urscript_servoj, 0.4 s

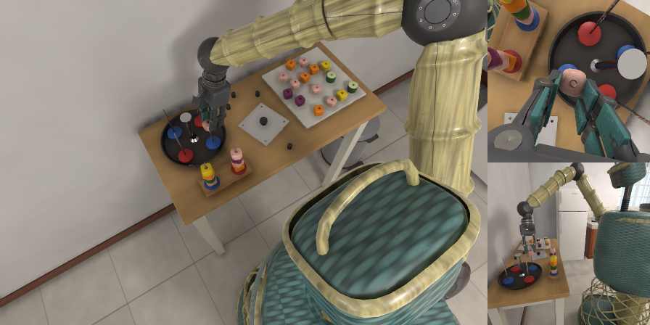R joints 148 -2 43 103 -10 -50 107, 596 186 138, -11 19 -98, 88 47 -1, 30. Torso joints 467. Base. Camera 50 148 905, 44 -3 -90, -19 -98 -6
servoj([2.5750, -0.0280, 0.7531, 1.7949, -0.1821, -0.8680, 1.8729])
rq_move(186)
set_torso([0.467])
set_base([0.000, 0.000, 0.0000])

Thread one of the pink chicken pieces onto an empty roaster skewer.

servoj([2.4998, -0.0689, 0.7153, 1.8364, -0.2075, -0.7399, 1.8688])
rq_move(190)
set_base([0.000, 0.000, -0.0004])
